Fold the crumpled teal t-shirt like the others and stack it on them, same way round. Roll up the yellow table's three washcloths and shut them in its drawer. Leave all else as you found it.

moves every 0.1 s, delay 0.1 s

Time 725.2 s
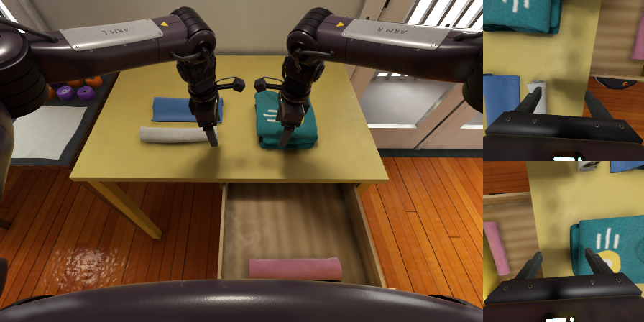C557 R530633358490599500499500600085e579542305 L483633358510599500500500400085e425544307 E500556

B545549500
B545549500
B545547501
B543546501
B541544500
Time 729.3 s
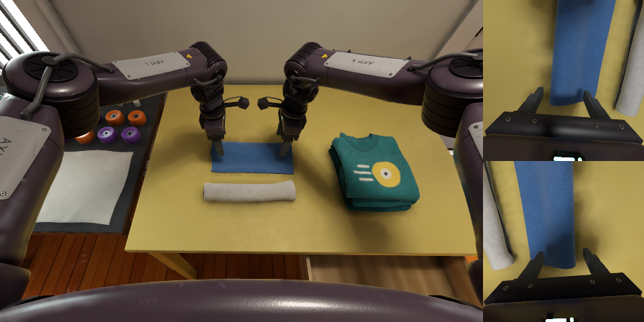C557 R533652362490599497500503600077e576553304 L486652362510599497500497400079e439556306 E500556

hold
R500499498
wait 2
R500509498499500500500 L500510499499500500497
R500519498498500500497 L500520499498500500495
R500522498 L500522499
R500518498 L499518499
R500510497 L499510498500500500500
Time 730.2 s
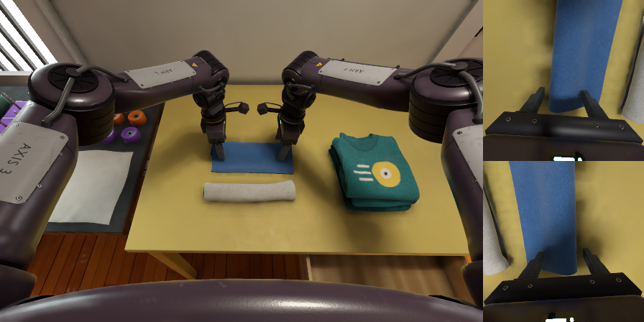C557 R533659361489599494500506600077e573558305 L486659362510599495500495400074e444561306 E500556

hold
R500499498
R500499499500501500493 L500499498500500500493
hold
L499499498
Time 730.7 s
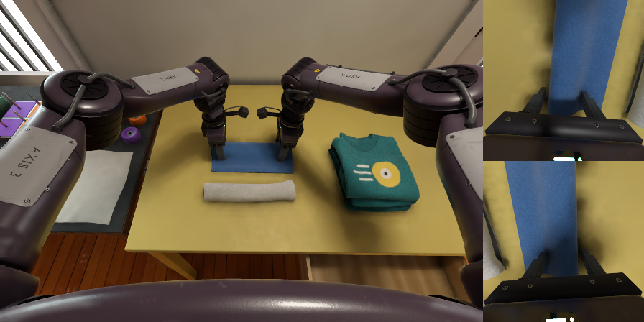C557 R533662361489599495501505600067e573559305 L486662363510599494500494400067e445562306 E500556

R500499498500500500493 L499499498500500500493
hold
R500499499500500500492 L499499499500500500490
R500499499501500500500 L499498498501500500490
R500498499501499500490 L500498498501500499490
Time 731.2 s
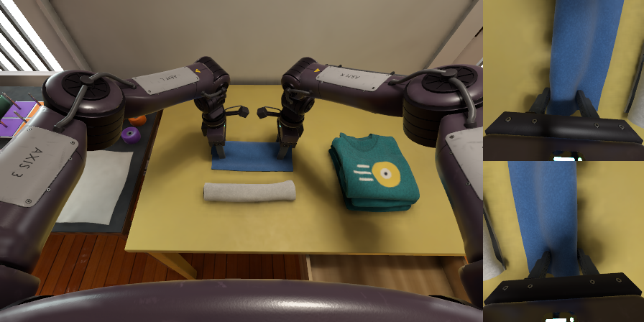C557 R533662362489599495501505600052e572559305 L486662363510599494500494400050e446562306 E500556

R500497499501500500490 L499498498501500499490
R500497498502500499490 L499498498502500500494
R500498498502500500490 L499497498
R500497499502500500490 L499497498502500500490
R500497499502500500500 L500497498502500500490
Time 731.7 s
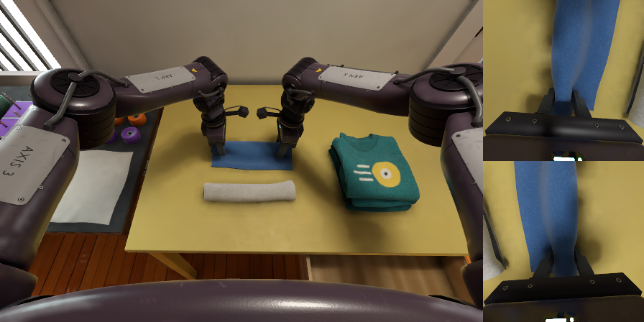C557 R533661362489599497500503600042e575558304 L486661363511599497500497400027e442561306 E500556

R499497499502500500500 L499498498502500500503
R500498499502500500493 L499499498502500500500
R500499498 L500499498
hold
R500499499500500500490 L499499499500500500492
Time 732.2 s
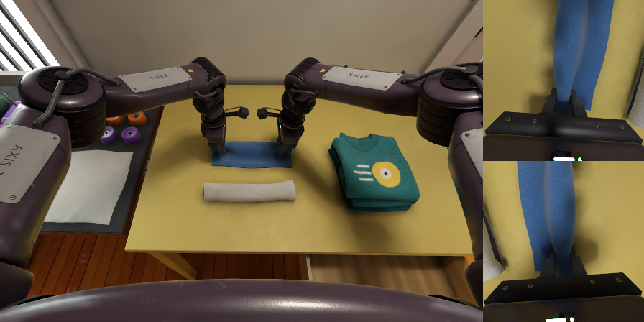C557 R533660362490599500500500600026e577558304 L486661363511599500500500400025e440561306 E500556

R500499499500500500490 L499499498500500500490
L499499498500500500490
L499499498500500500490
hold
hold
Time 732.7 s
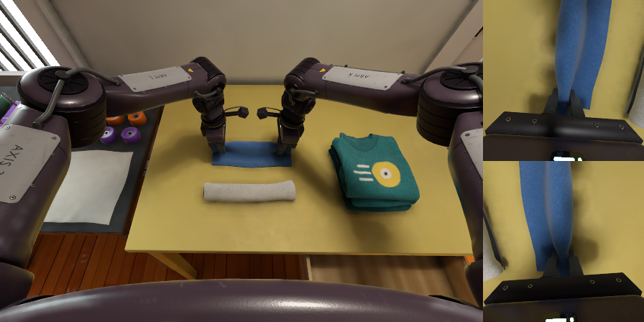C557 R533660362489599500500500600018e577558304 L486661363511599500500500400019e439561306 E500556

R500499498500500500491 L499499499500500500490
R500499498500500500491 L499499499500500500490
hold
L500498498
R500498499
R500498499500500500504
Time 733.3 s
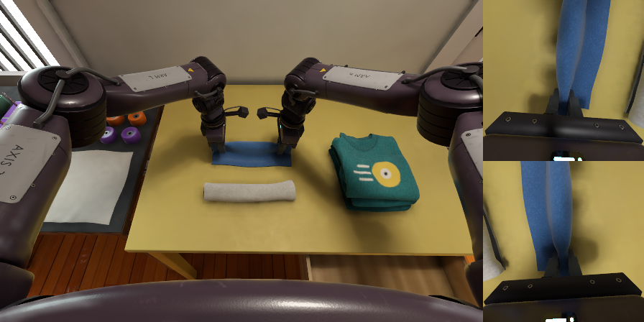C557 R533660362489599500500500600015e577558304 L486660363511599499500500400015e440561306 E500556

L499499499
hold
hold
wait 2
R500490496e499493501 L499490496
R501481495500500499500 L499480495
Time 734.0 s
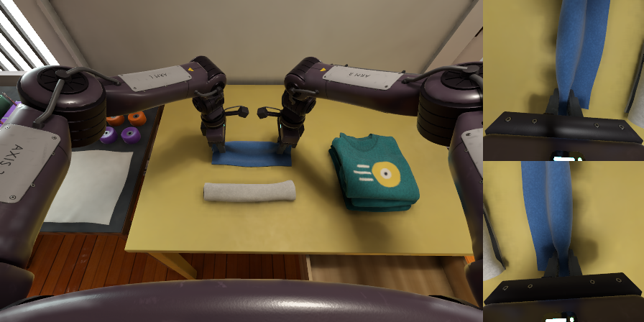C557 R533659361489599500500500600015e577556304 L486659362511599500500500400015e438560305 E500556

R501477494 L499476494
R500477494 L499477493501500501500
R501474493501500500500 L500473493e492483499
R502471491502500500500e511484496 L501470490502500500500e489481497
R502468490502500500500 L501468489502500500500e487483498
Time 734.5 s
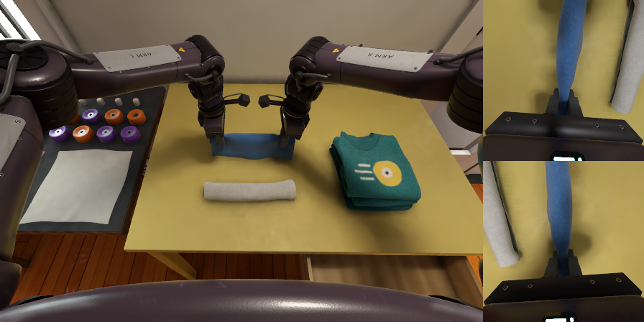C557 R534645359490599501500499600015e582549302 L486645360510599501500501400015e434551305 E500556

R501468489502500500500 L501469488502500500500e488484497
R502477482503500500500 L501478481503500500500e487490496
R504481476504500500500 L503481476504500500500e482490494
R504483473504500500500 L504483472504500500500
R504485473504500500500 L504485471504500500500
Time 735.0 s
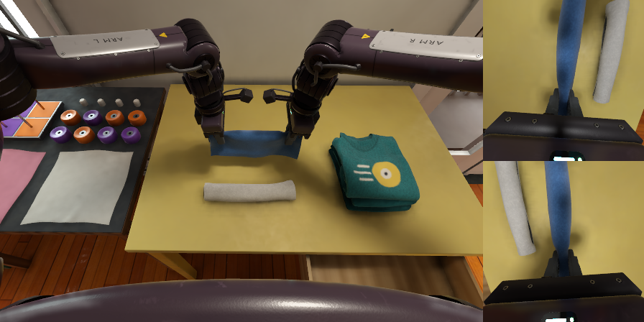C557 R535632348490599509500491600015e596541295 L488632348510599508500508400015e422543302 E500556

R504485474504500500500 L503485473505500500500
R504486475504500499500 L503486475504500500500
R502491484 L502491484502500500500
hold
R500500500
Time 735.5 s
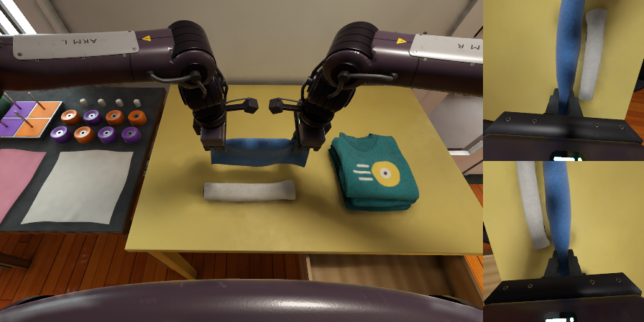C556 R537627339490599514500486599015e603539291 L489626339510598514500514401015e417541300 E500556

L499500500
hold
hold
L499498498
R500499498 L499498498
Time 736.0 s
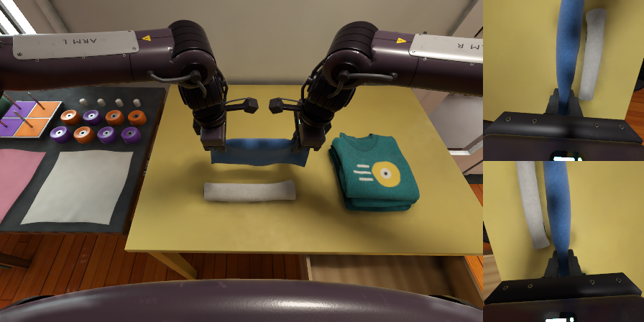C557 R537627339490599514500486599015e603539290 L489627339510599514500514401015e417541300 E500556

hold
hold
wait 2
B499499500
B495495500
B489489500
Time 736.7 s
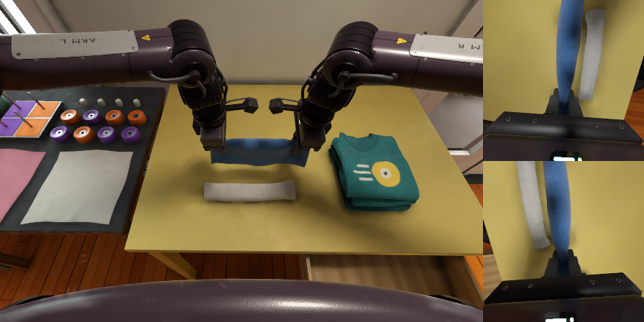C557 R537627339490599513500487599015e604539289 L489626339511599513500513401015e417541299 E500556

B483482499
B477476499
B472471499
B467466499
B463462499
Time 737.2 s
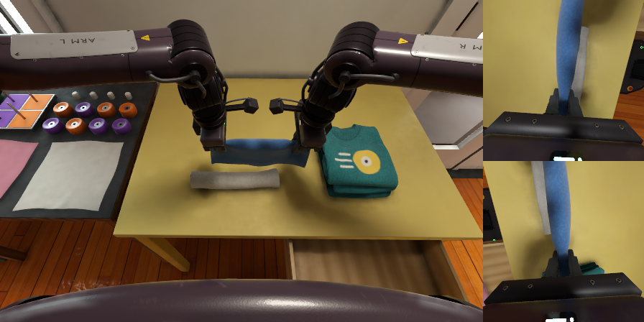C557 R537627338490599514500486599015e604539289 L489626338511599514500514401015e417541299 E500556

B460458499
B457455498
B454453498
B453452498
B452451499
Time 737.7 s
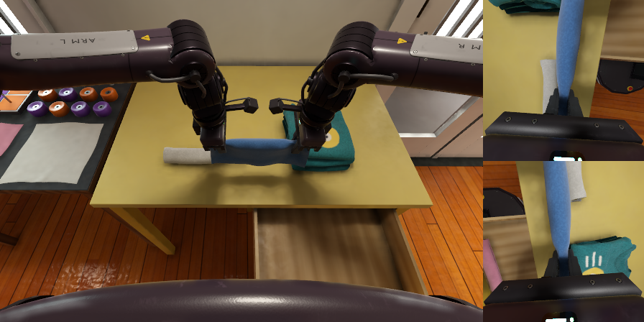C557 R537627339490599514500486599015e601539292 L489626339510599513500514401015e414541302 E500556

R500499499 B453451499
B453451498
B455453498
B457456499
B460459499
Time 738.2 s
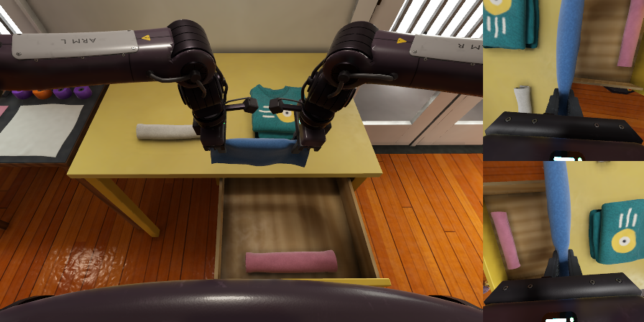C557 R537627339490599514500486599015e600539293 L489626339510599514500514401015e413541303 E500556

R498499500500500500500 B464463499
B468467499
B473472499
R499500499 B479478499
B484484499
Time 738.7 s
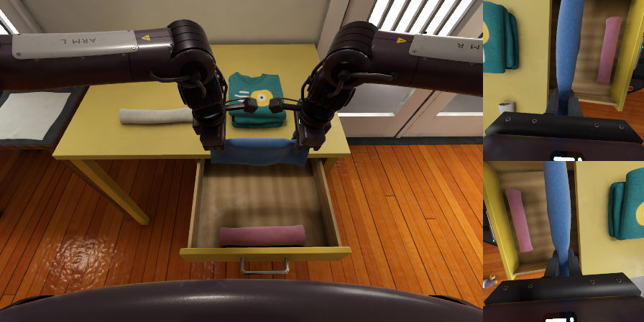C556 R536627339490599514500486599015e602539291 L489626339510599514500514401015e416541301 E500556

B490490500
B496495500
hold
hold
hold
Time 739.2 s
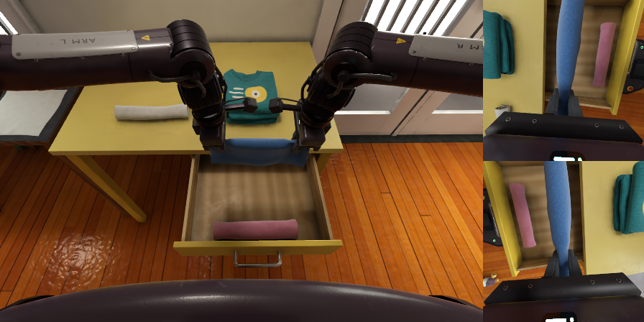C557 R537627339490599513500487599015e603539290 L489627339511599513500513401015e417541300 E500556

hold
hold
hold
hold
hold
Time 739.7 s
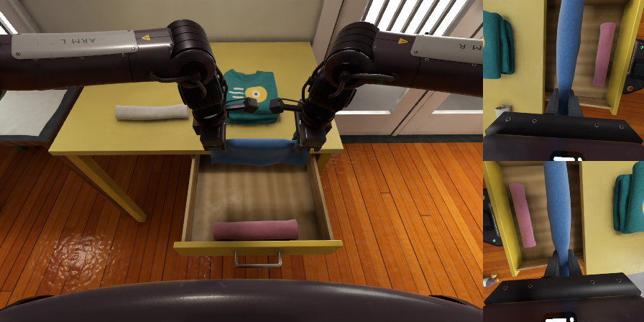C557 R537627339490599514500486599015e603539290 L489626339510599514500514401015e416541300 E500556

hold
R499511501504500500500 L499511500504500500500
R499523502508499500500 L499524501508499500500
R499528503509499500500 L499529502510499500500
R499528504510499500500 L499528502510499500500
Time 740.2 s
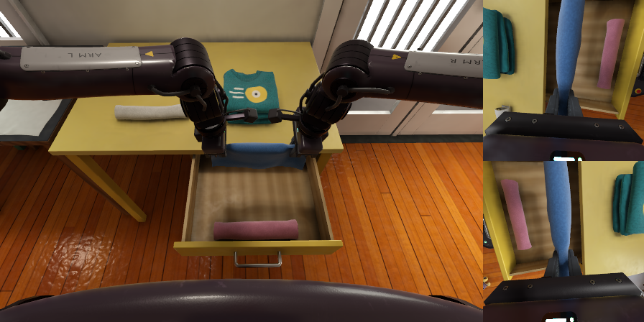C557 R536635340490597522499478597015e604543290 L489635340510597523501523403015e416545300 E500556

R499527504510499500500 L499528502510499500500
R499527503510499501500 L499528502510499500500
R500528503510500501500e501515500 L499528502510500500500e501514502
R500529502511500500500e500515501 L500528502510500500500e503515502
R500529502511500500500e499517501 L500529502511500500500e504517501
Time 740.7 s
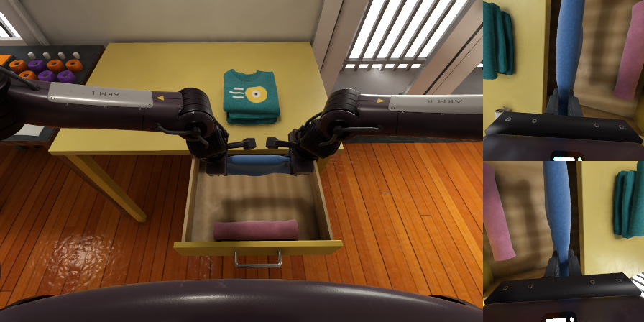C557 R536651342489591540498460592015e606552290 L489651341509591540502540408015e416554301 E500556

R500529501511500500500 L499529502511500500500
R500528502511500500500 L499528502511500500500
R499529502511500500500 L500528501511500500500
R499529502511500501500e499526497 L500528501511500500500
R500526502510500501500e499525496 L499526502510500500500
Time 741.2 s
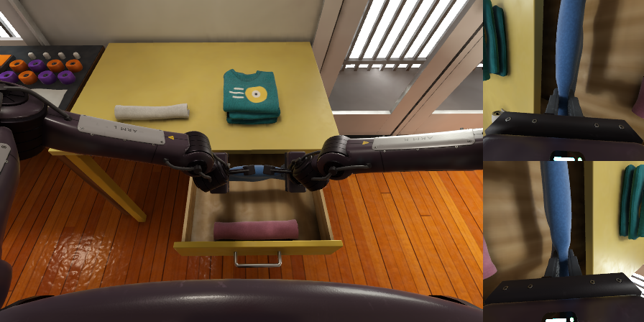C557 R536667344489582557499443582014e605564289 L489667343509582557501557418015e419564301 E500556

R501516501506500500500e498514499 L499516501507500499500
Re498504501
R499499499501500500500
hold
hold
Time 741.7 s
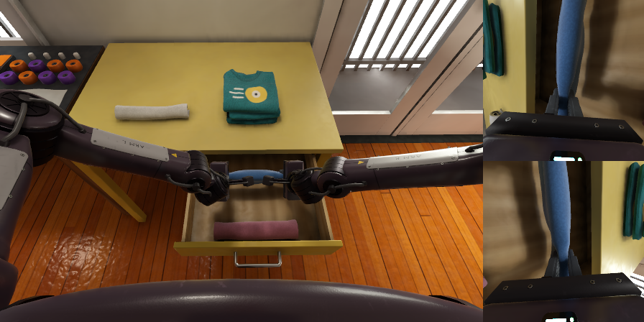C557 R536672344488578561499439579014e605567289 L489672343510578562502562421015e420567301 E500556

hold
hold
R500499500 L500500500
R500499501 L500500501
hold
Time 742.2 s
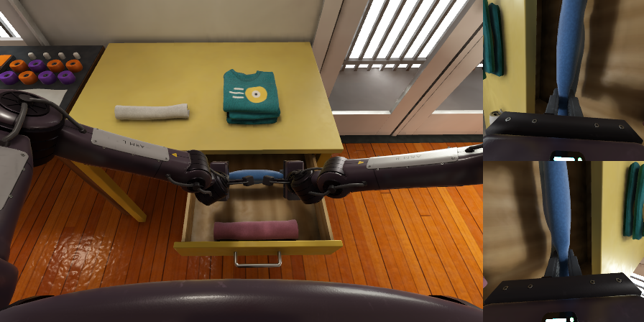C557 R536672344488578561499439579014e605567289 L489672344510578561502562421015e420567301 E500556

hold
L500499499
hold
R500503498 L500503498
R500510495e499513497 L500510495500500501500
R500514493501499499500e501517494 L500513492e502513498
R500511491e500511496 L500511491e499513497
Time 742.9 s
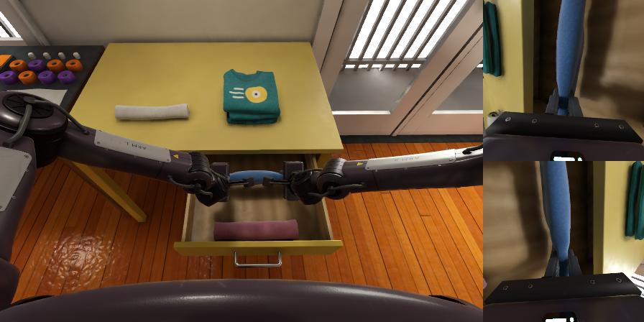C557 R536675343489579561499439579014e605571287 L489675343509579561501561421015e421570301 E500556

R500508490 L499508491e497509497
R500508490 L499508490
R500508490498500500500 L500508490498500500500
R500509488493500500500 L500509488493500500500
R500509486489500500500 L500509486489500499500
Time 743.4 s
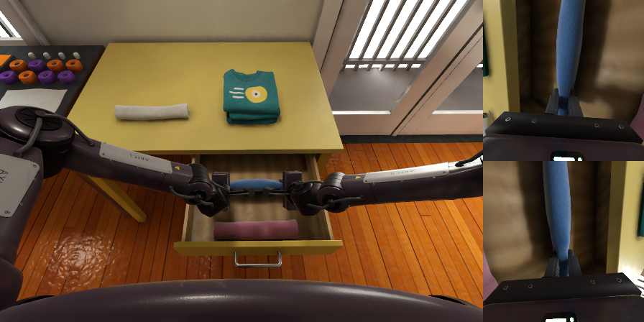C557 R536680339488579560498439579014e605573287 L489680338509579560501560420015e421573300 E500556

R500509485487500500500 L499509485488500499500
R500508486487501499500 L499508486488500500500
R500506488488501499500 L500507488488500500500
R500505489488500500500 L500505489488500500500
R500504490488500500500 L500504490488500500500
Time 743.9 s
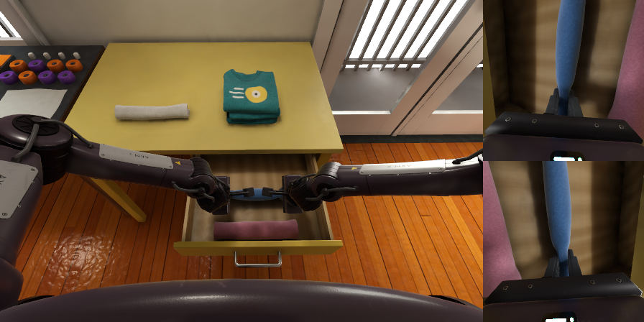C557 R537685332489590541498458591014e604575287 L489685331510590542501542409015e420576298 E500556

R500504490489500500500e491498508 L500504490489500500500
R500504490489500500500e491498508 L499504490489500500500e506499502
R499503489489500499500 L499503488489500500500
R500503487489500499500 L500503487489500500500
R500503485489500500500 L500503485489500500500
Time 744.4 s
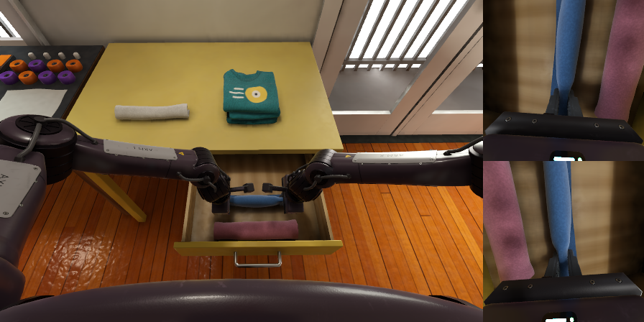C557 R536688326490598519498481598014e600575290 L489687325510598519501519402014e422577299 E500556

R500502485490500500500 L500503485489500500500
R500501488492500500500 L500502488492500500500
R500501494 L499500494496500500500
hold
hold
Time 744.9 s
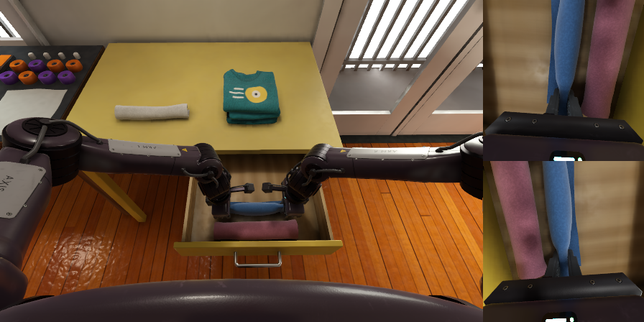C557 R537689321489599506498494600014e599575291 L489689320510599505501505400014e423578299 E500556

R500500500493499499500 L499501501494500499500
R500501501486499499500 L499502501487500499500
R500501502484500499500 L499501502485499500500
R500501501485500500500 L499501502485499500500
R500500501485500500500 L499501501485500500506
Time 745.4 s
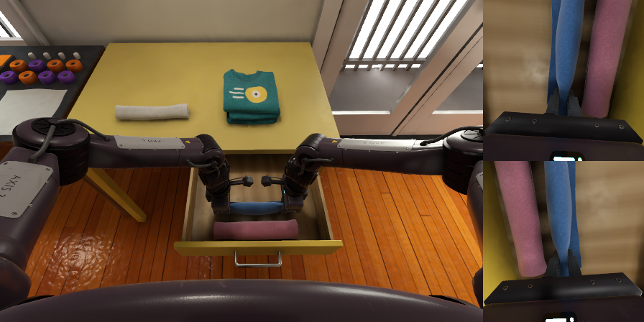C557 R537690321490599487498513599014e590577295 L489690321511599488502487401014e429579300 E500556

R500500502484500499500 L500500501484500500500
R500500502484500499500 L499500502484500500500
R500500502485500499500 L499500503485500500500
R500499501491500500500 L500499502491500500500
R500499500
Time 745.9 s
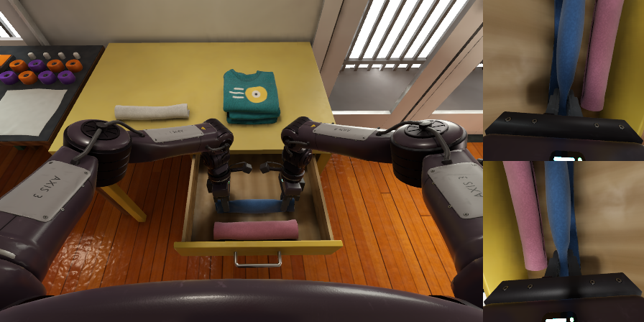C557 R536690323490591459498541591013e572580300 L489690322512591460502460409014e447582301 E500556

hold
hold
hold
hold
hold
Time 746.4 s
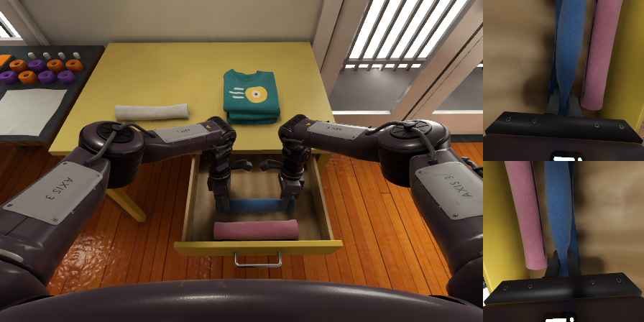C557 R537690323490591459498541591013e572580300 L489690323511591460502459409014e447582301 E500556

hold
L498499496
hold
hold
hold
R501500498504500499510 L499499498503500500510
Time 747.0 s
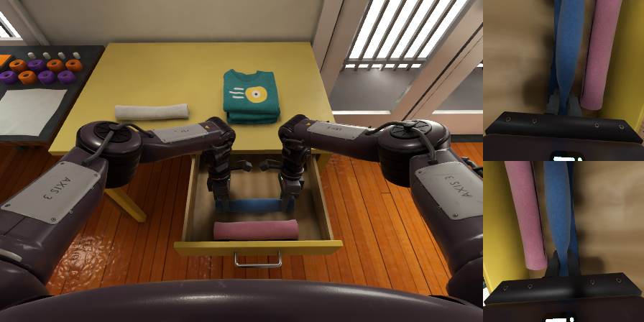C557 R537690323490591459498541591013e572580300 L489690322511591460502459409014e446582301 E500556

R501499498507500500516 L499499498507500500516
R500498499508500500500 L499498499508500500500
R500498499509500500523 L499497500508500500526
R499498499510500500500 L500497500509500500500
R500498499510501500510 L500498499510500500510
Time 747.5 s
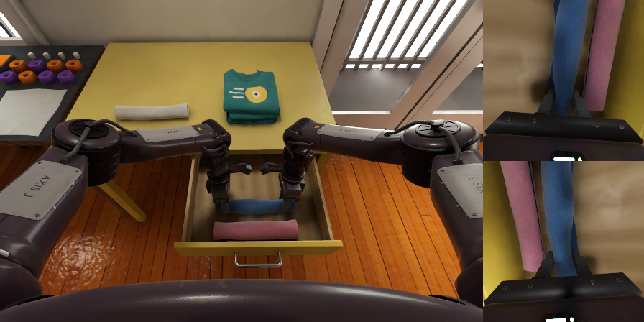C557 R537689323491595472498528596040e584578297 L489689322511595472502471404040e434580301 E500556

R500498499510500500500 L500498499510500500500e486494500
R500498499510500500507e513495496 L500497499510500500508
R499498500508500501500 L500497499508500500500
R500497500506500501509 L500498500507500500508
R500498499506500500500 L500498500506500500500
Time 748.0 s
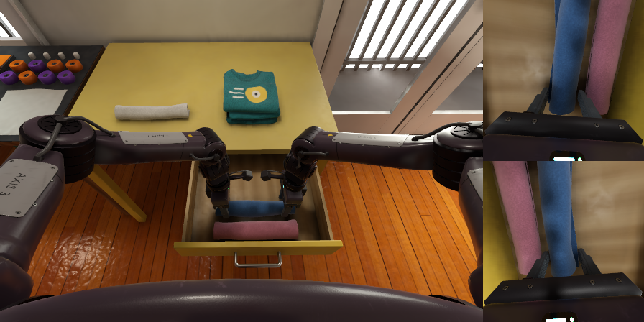C557 R537689323490599488498512599057e591576295 L489688322511599488502487401058e428578300 E500556

R499497500506500500500 L499497500505500500500
R500491499 L500491500504500500500
R500485500502500500503 L500485499502500500504
R500483500 L499483499501500500500
R500482499501500500505 L499483499501500500504
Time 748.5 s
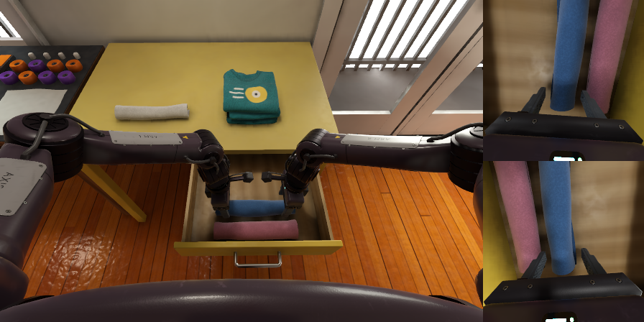C557 R537685324490599496498504600069e596574293 L489685323511599496502496400070e424576300 E500556

R499482500503500500500 L500483500503500500500
R500484500504500500500 L500484500504500500500
R500490500 L500489500
hold
hold
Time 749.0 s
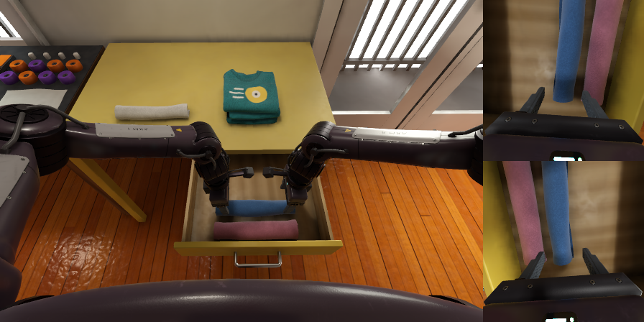C557 R537677324490599500498500600074e600570292 L489677323511599500502500400074e421572300 E500556

hold
hold
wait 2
R499499498
hold
R500499499
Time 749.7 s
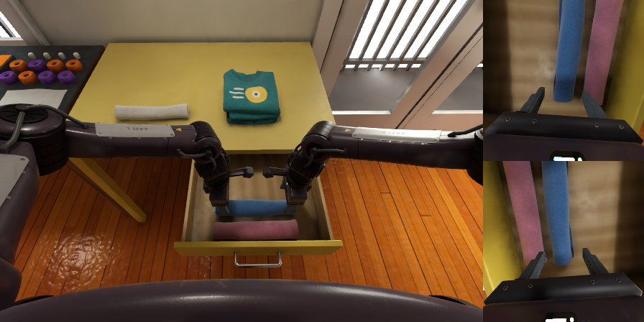C557 R537677324490599500498500600074e599570292 L489677323511599500502500400074e421572300 E500556

hold
hold
R497479504500500500503 L497479504500500500503
R494458509500500500505e500479505 L494458508500500500506
R492450510e499474506 L493450510
R491453510500500500505 L491453510500500501507
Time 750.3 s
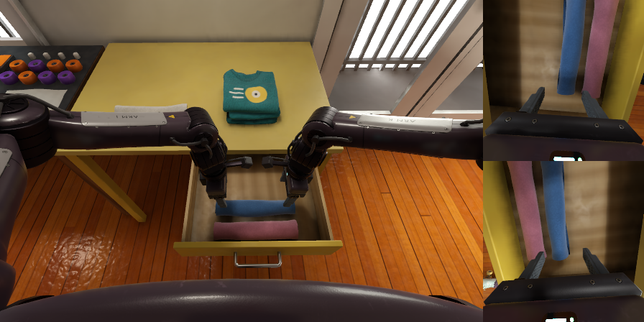C557 R535665326490599500498500600079e600565293 L487665325511599500502500400077e418567300 E500556

R485459516 L485460516e490476498
R478466521 L478467521e488478496
R474470523e473487517 L475470523e490481495
R474470523e470478516 L475470523500501500500
R474468524e468474515 L475469524e494477496
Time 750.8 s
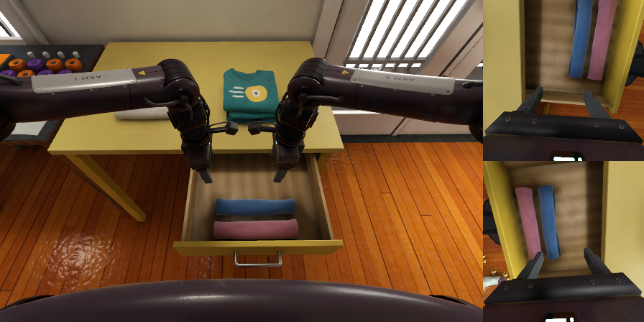C557 R525645337489599500498500600080e593555298 L477644336510599500502500400081e411554298 E500556

R477472520e468475511 L477472520500500500500e498476498
R487482512e479483507 L487481512e499485498
R497494503 L496494503
hold
R501500499
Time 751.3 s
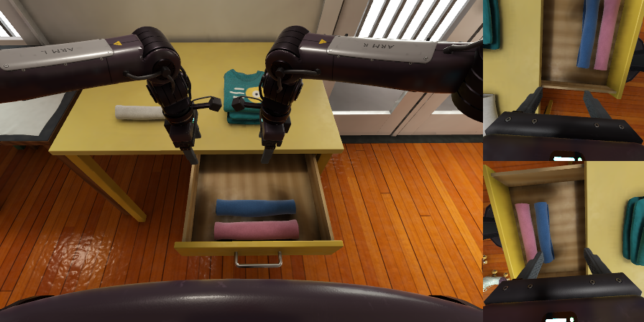C557 R517636344490599500498500600080e582545302 L470635344511599500501500400081e409546297 E500556

hold
hold
hold
L501500499
hold
